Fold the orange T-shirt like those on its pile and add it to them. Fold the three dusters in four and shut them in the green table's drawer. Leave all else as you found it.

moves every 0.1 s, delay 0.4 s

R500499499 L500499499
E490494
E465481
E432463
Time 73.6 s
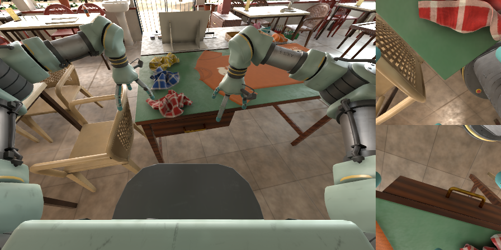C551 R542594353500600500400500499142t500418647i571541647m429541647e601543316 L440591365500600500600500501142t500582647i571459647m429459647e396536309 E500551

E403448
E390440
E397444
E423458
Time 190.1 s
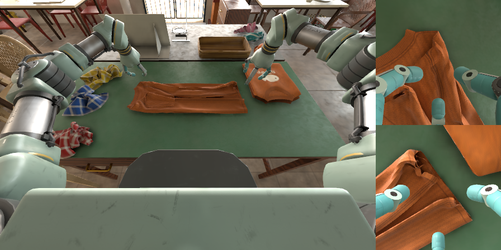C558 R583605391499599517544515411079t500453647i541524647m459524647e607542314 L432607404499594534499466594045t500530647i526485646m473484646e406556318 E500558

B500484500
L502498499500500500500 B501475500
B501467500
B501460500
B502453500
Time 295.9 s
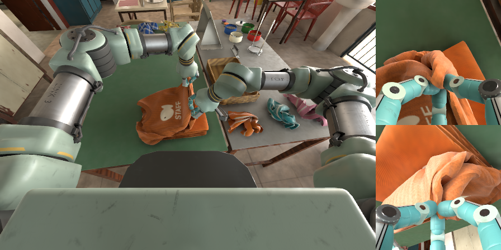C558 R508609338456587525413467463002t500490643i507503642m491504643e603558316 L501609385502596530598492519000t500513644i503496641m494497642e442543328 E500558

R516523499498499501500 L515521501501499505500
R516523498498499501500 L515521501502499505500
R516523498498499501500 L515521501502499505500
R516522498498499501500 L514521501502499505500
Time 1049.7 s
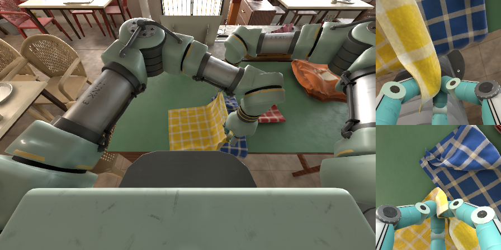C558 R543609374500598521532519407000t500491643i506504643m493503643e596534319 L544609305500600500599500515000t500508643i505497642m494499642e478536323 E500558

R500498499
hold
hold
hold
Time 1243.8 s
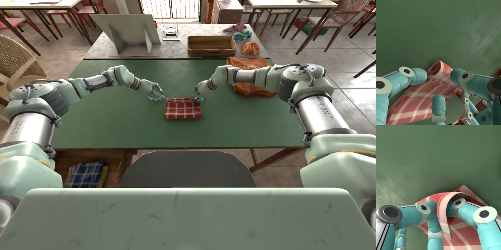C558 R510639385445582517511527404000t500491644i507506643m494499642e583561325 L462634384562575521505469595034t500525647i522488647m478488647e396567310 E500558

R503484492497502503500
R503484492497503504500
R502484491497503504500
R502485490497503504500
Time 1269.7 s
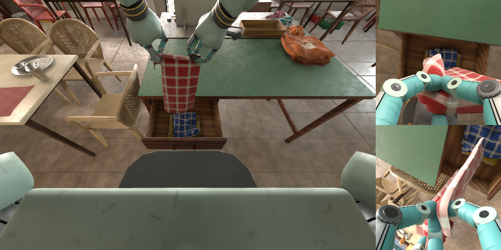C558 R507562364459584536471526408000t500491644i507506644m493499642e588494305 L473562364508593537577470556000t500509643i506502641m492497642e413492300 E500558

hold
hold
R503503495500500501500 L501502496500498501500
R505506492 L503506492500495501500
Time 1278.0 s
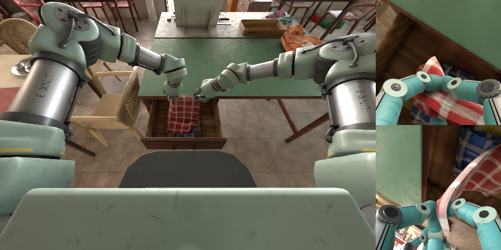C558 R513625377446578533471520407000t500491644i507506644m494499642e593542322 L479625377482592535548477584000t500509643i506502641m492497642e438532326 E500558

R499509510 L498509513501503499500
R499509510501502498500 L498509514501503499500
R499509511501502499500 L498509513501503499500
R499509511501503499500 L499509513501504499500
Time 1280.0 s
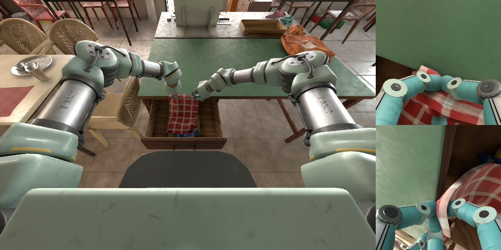C558 R512640393456580540464525410000t500491644i507506644m494499642e580554326 L479640395494592539561473574000t500509643i506502641m492497642e439550328 E500558

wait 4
R500499494 L498499495
R500499491 L498499492
R500501486 L498501488
R500501483499500500500 L498501484499500499500
R499503481 L498503481
R499503479 L497503481
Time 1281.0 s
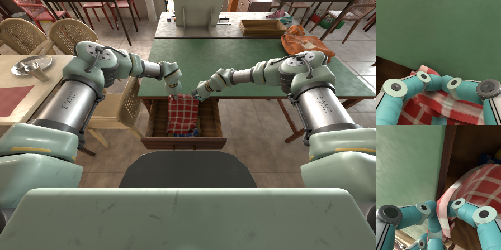C558 R512640393456581540464525410000t500491644i507506644m494499642e579554326 L479640394494592539561473574000t500509643i506502641m492497642e439550328 E500558

R499503479499500500500e508504497 L497503481499501499500
R499503479 L497503481
R499504479 L497503480499501499500
R499504478499500499500 L497504480499501500500
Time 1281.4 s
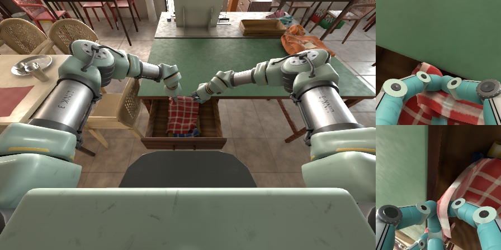C558 R512641389456581540464525410000t500491644i507506644m494499642e581553326 L479641390494592539561473574000t500509643i506502641m492497642e437549327 E500558

R498504478 L496504481499501500500e489507498
R499504479499501499500 L496503481499502500500e488508498
R499504479 L496504481
R498504480499501499500 L496504482499502500500
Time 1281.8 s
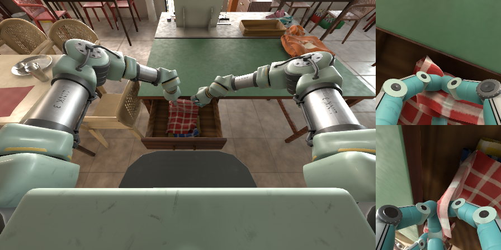C558 R512643383456581539464524410000t500491644i507506644m494499642e584554325 L478643385496592538562473574000t500509643i506502641m492497642e434549327 E500558

R498504480e503506498 L496505482499502500500
R499505480499501499500e501507499 L496505482499502500500
R499506481e503506498 L496505482499502500500
R499507482 L496506483
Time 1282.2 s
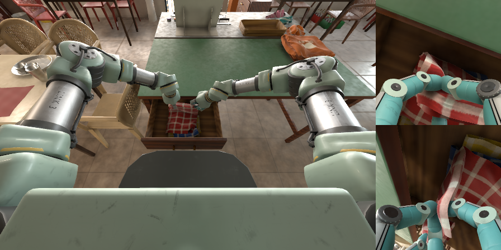C558 R511645377457582538464523410000t500491644i507506644m494499642e586556324 L478644379496593537563473573000t500509643i506502641m492497642e430549326 E500558

R498507482499500500500 L496507483499501500500
R499508483498500499500 L496508483498501500500
R499509482 L496509483
R499510483 L496510484498501499500
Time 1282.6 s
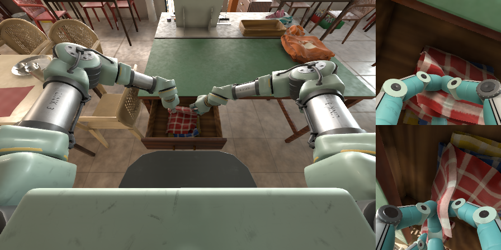C558 R511647371458582538463523410000t500491644i507506644m494499642e588559323 L477647374497593536565474571000t500509643i506502641m492497642e428550326 E500558

R499511483499500499500 L496511484
R498512484 L495512484499501500500
R499512484498500499500 L496512484499502500500
R499512485 L496512485499502500500
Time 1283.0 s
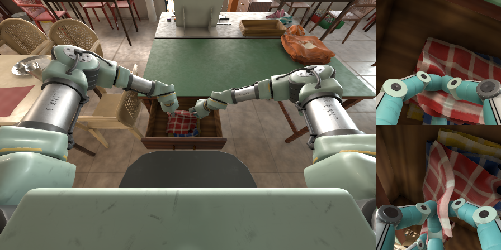C558 R510650365459583537464522409000t500491644i507506644m494499642e589562322 L476650368498594535566475571000t500509643i506502641m492497642e426552325 E500558

R499512485498500499500e496508500 L496512486498502500500
R499512486 L496513486498501499500
R499513486498500499500 L496513487498501499500
R499514487498500499500 L496513487498502499500
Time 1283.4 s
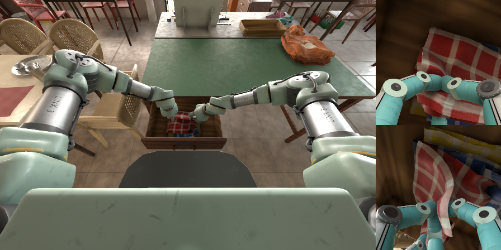C558 R509653361459584536464521409000t500491644i507506644m494499642e589565322 L476653364499594534567476570000t500509643i506502641m492497642e424554325 E500558

R499514487498500499500 L496513488498502499500
R499514488498500499500 L496514488498502499500
R499512489 L496512490
R500509492 L497509492499501499500
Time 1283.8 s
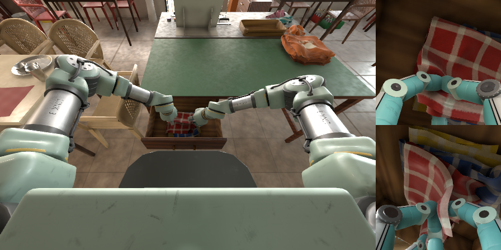C558 R509658357459585534464520409000t500491644i507506644m494499642e589568321 L475658360500595532568477569000t500509643i506502641m492497642e423557324 E500558

R501505495 L497505495
L498502497
hold
hold
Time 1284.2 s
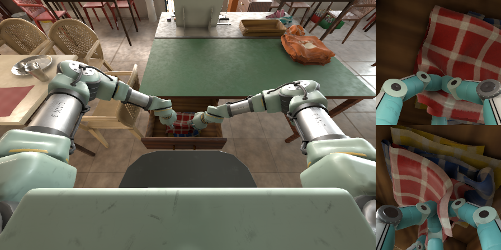C558 R508663354460586532465518408000t500491644i507506644m494499642e588572321 L474663356502595530569477568000t500509643i506502641m492497642e422560324 E500558

hold
R501501497499500499500 L498501497499501500500
R500503495 L497504495499502499500
R500505493498500498500 L496507494498503498500
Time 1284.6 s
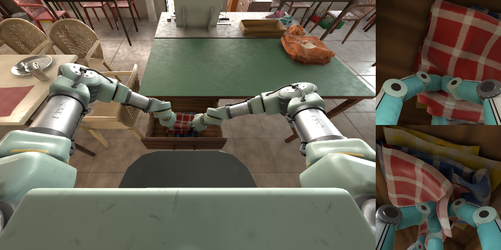C558 R508664353460586532465518408000t500491644i507506644m494499642e588574320 L474664355503596529570477568000t500509643i506502641m492497642e421562323 E500558

R500505493e493499503 L496507494
R501504495e494497503 L497505495499502499500
R501501497e496498502
Re498499501
hold
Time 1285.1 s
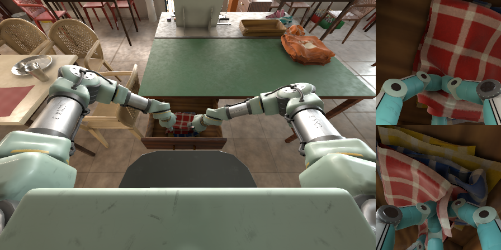C558 R507666351461587531465517408000t500491644i507506644m494499642e587574320 L474666354504596528571477567000t500509643i506502641m492497642e420563323 E500558

hold
R502499498499500500500
Rt500522485i472482475m527489478
R502499499498499500500t500520486i474483477m525490480
R502499499498499500500t500519488i475484479m524490482 L497498499499500500500t500480487i475509481m527514479
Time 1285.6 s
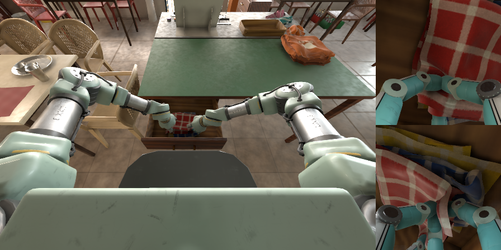C558 R507667351461587530465517408000t500491644i507506644m494499642e586574321 L474667353505596527572478566000t500509643i506502641m492497642e420564323 E500558

R501498499498499501500t500514492i481487486m518494489 Lt500484490i479507485m523511484
R501498499497499501500t500501499i496496497m503502499 Lt500485492i482507488m521510486
R502498498497499500500t500492502i507502502m492508504 L497498499499500500500t500490495i487503493m515507491
R502498498497498499500t500490503i509503503m490510505 L497498498498500500500t500501500i501496501m502499500
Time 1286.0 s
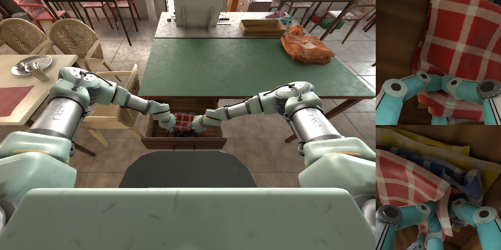C558 R507667351461587528466515407000t500491644i507506644m493499642e586573321 L474667353505596527572478566000t500510643i506502641m492497642e420564322 E500558

R503498497495498498500t500490503i512504503m488511505 L496498497496500500500t500509503i510491505m492494504
R503497496494499496500t500494501i507504502m493507502e491489506 L495497494494500500500t500510503i511490505m490493504
R506497494492499495500t500496500i505503500e492489505 L493497493493500500500t500511503i512487505m487492504e496500499
R508496492492499494500t500497500e493489505 L491496491492500500500t500505501i506493502m493496502e492501497
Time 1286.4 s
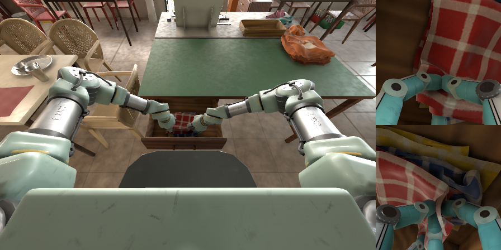C558 R508667350460588525467512406011t500485645i511507645m488504645e585571322 L473667353505597525572479566001t500510644i507502642m492497643e419564322 E500558

R509496492492499494500t500498500m499501500e493489505 L490496491492500500500t500503500m496498500e491502496
R509495493492499493500e493490504 L489496492492500500500e491500497
R510495494492499492500e493491504 L488495493492500500500e494497498
R511494494492499492500t500499500i501501500m499500500e493492504 L488494494492500500500t500501500i501500500m499499500
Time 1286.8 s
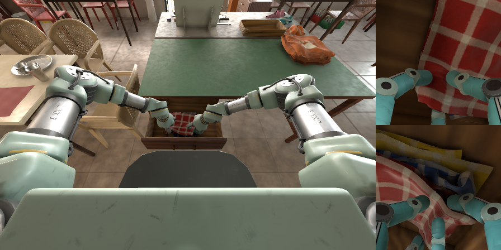C558 R510666349464592518469506405027t500478647i519511647m481511647e584568323 L471667351505598519572484567027t500522647i519489647m481489647e418563322 E500558

R510493495492499492500 L488493495492500500500
R509492496492499492500t500499500 L489492496492501500500t500501500
R507489497494499493500t500499500 L491489497494501500500t500501500
R506486498496500494500t500499500i501500500m499501500 L492486498496500500500t500501500i501499500m499500500
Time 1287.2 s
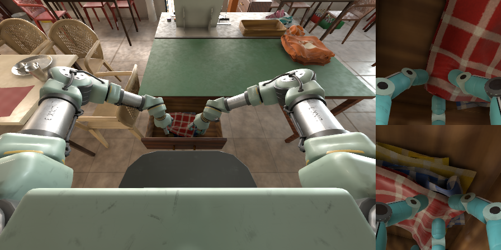C558 R513666347471595510470501405029t500477647i520511646m480512647e582565324 L468666349505599511572489569029t500523647i519489647m480489647e415563321 E500558

R505481499498500495500 L493482498
R504478498498500496500t500499500 L494478499t500501500m499499500
R503474499499500496500 L495474499499500500500
R503472498499500497500t500499500i501501500m499501500 L495471499t500501500i501499500m499499500
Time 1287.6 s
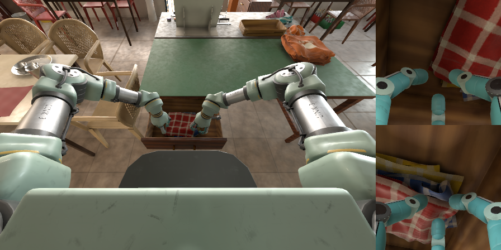C558 R516663346479598502471496404031t500476647i520512646m480511647e580561326 L464664348505600502572494569031t500524647i520489647m480488647e413560321 E500558

R503469499501500497500 L495469499500500500500
R503467499502500498500t500499500i501501500m498501499 L495467499502500500500t500501500i502499500
R503464499503500499500t500499500 L495464499503500500500t500501500m499500500
R503461499504500500500t500499500i501501500 L495461499504500500500t500502500
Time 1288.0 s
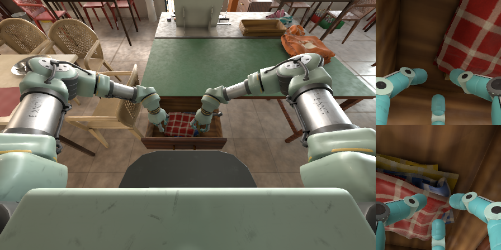C558 R517656346484599501470496405033t500475647i521512647m479512647e579556326 L462657348505600501572495569033t500525647i521488647m479487647e410556320 E500558

R503458499504500500500t500499500m499500500 L495458499504500500500t500501500
R503457499505500500500e507467495 L495457499504500501500e491469493
R502461499504501500500 L496461499504500500500m499499500e492472493
R502468499 L496468499
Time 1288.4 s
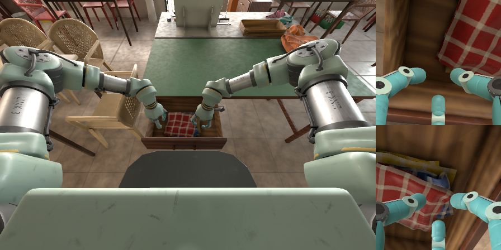C558 R518646346486599503470498405035t500474647i522513647m477513646e581547326 L461646348506600503572494569036t500526647i523487647m478487647e407548318 E500558

R502479499 L498479499502500500500
R501489499501500500500
hold
hold
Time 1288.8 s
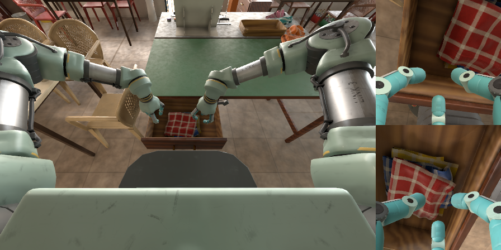C558 R519633347486599508470503405037t500474647i523514647m477513646e584537325 L459633348505600508572491569037t500527647i523487647m477487647e403539316 E500558

hold
hold
hold
hold
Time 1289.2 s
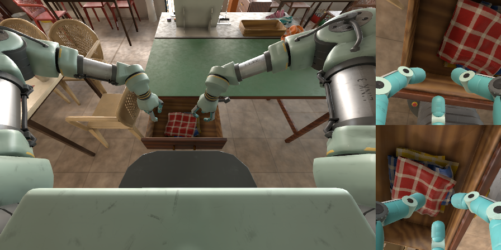C558 R519629347486599509470504405037t500474647i523514647m477513646e585533324 L458630348505599509572490568037t500527647i523487647m477486647e402535315 E500558

L501499498
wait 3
R498499493500503499500t500501500i499499500 L499495498t500501500
R494499487499506498500t500504500i497498500m503498500 L497490496t500502500i502499500m499500500
R489498478499510497500t500508497i491494496m509495496 L494484494
R486498472498513497500t500503500i498498500m502499500 L491479493m498499500
R483498467498515496500t500503501i498499501m503499501 L489476492501500499500t500501500m499499500
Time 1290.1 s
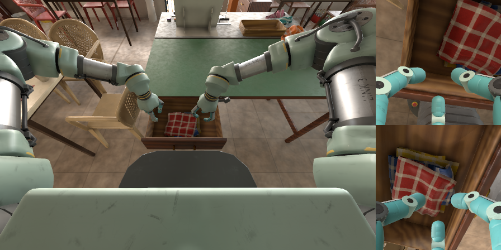C558 R519629347486599509470504405037t500474647i523514647m477513646e585533324 L459630348505599509572490568037t500527647i523487647m477486647e402535315 E500558

R483499466498516496500t500505499i494497498m505497499 L489475491t500501500i501499500m499499500
R482500466498517496500t500502500i499500501m501500501 L489475491
R482500466498517496500t500505500i497498500m503498500 L489475490t500502500i502499500m499499500
R482500466498517496500 L489475490501500500500
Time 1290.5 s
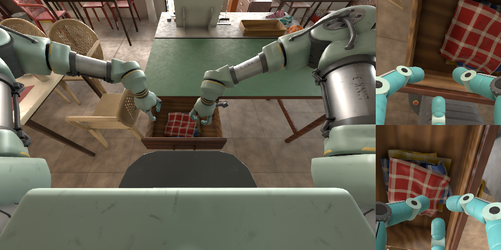C558 R516629340490599509459504409025t500479646i518510645m482510645e581532325 L457625347505599509572490568041t500528647i525486647m475486647e400532313 E500558

R481500466499517496500i497498501m503498501e469504506 L489475490t500502500m498499500
R479504465499516498500t500503500i497498500m503498500e467508505 L488473489501500499500
R478508464499516499500t500505500i496498500m504498500 L487471488501500499500t500501500i501499500
R477516462498515501500t500504500i495497500m504498500 L487470487502500499500
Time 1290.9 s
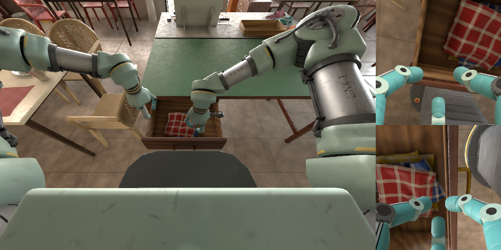C558 R510629329496600508443504418020t500483646i516509646m484509646e573533327 L453618344506599510572489568044t500530647i526485647m474485647e395528308 E500558

R477522462499515501500t500505500m504498500 L487470487t500502500i502499500m498499500
R480528467499515501500t500505500i496498500m504498500 L489474489502500499500
R484531473499515501500t500505500i495497500m504497500e483547502 L491479491t500501500e491495488
R490532482499512501500t500505500i495497500m504497500e492548500 L495486494e494493491
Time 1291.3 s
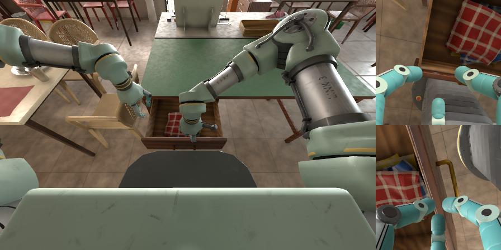C558 R504631318500600507429505430011t500488647i512507646m487507646e563535329 L449609341507599511572487568047t500531647i527484647m473484647e389523302 E500558

R495534488i495497500m504497500e500549498 L498492497501500500500
R499537493t500504498i494496497m505497498e504548496 Li500500499
R501539496t500506497i493496496m506496497e504543495
R501540497i493496496e501538494
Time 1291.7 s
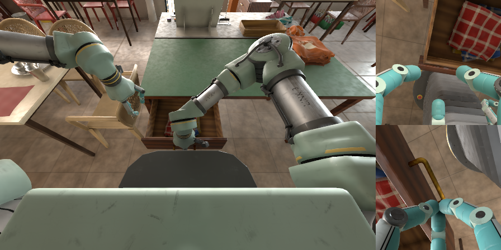C558 R497641308500600505418503443001t500493647i508505647m492505647e554546330 L445601338508599513572485568050t500533647i528483647m471483647e384520296 E500558

R501539497e499532494
R501536497
R501531498
R501527499m506497497e503526493
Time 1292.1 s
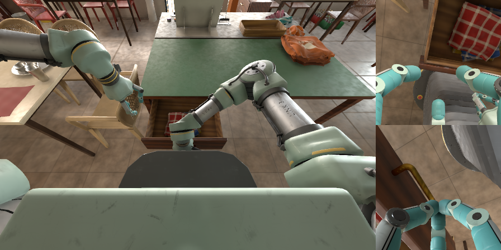C558 R496653306500600505416503446000t500494647i506504648m493504647e554562329 L445600337508599514572484568050t500533647i528483647m471483647e383518294 E500558

R501524499e506529491
R501522499
R501519499t500505498
R501514499
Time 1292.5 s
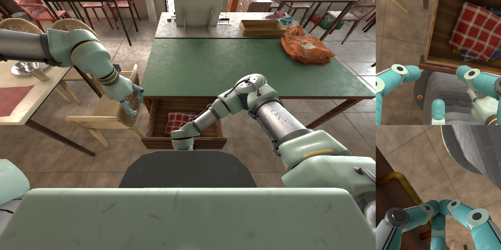C558 R497665306500600505416503446000t500494647i506504648m493504647e553572327 L445600337508599514572484568050t500533647i528483646m471483647e383518294 E500558

R501510499i494497496
Rt500504497
hold
Rm505497497
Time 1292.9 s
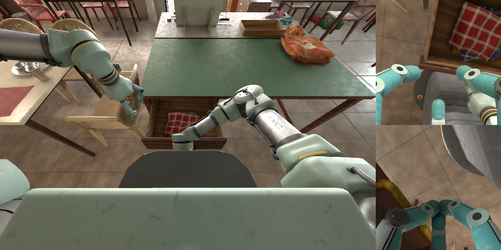C558 R496672306500600505416503446000t500494647i506504648m493504647e555580324 L444600337508599514572484568050t500533647i528483646m471483647e383518294 E500558

hold
hold
Ri495497497
hold
R501499500
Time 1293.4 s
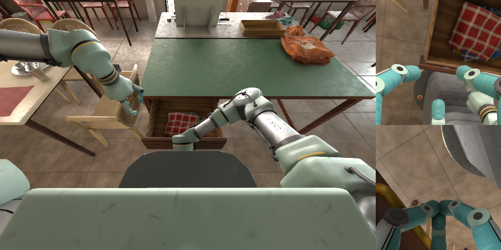C558 R497674306500600505416503446000t500494647i506504647m493504647e555582323 L445600337508599514572484568050t500533647i528483646m471483647e383518294 E500558

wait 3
R500500500t500504498
R500500502501500500500
R500501504
R501501506502500500500
R501501508502500500500i495498497
R501501510503500500500
R501500512503500501500
R501500515504501501500
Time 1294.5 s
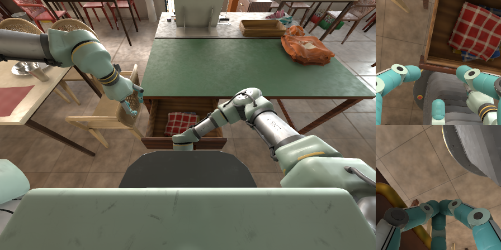C558 R496675306500600506416503446000t500494647i506504647m493504647e555582323 L445600337508599514572484568050t500533647i528483646m471483647e383518294 E500558

R501500520505501500500t500508496i487493493m508492494
R500500523505501500500t500519487i473485479m521483481
R500500525506501500500t500528478i463478464m532477466
R501500526506501500500t500528478i462478462m532477465
